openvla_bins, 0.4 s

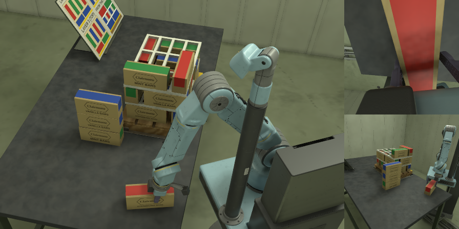R -57 306 1511, -19 70 69, -9 -71 70, 72. Base. Camera 2072, 3 -70 -71

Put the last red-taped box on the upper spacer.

128 128 128 128 128 128 113 128 128 128
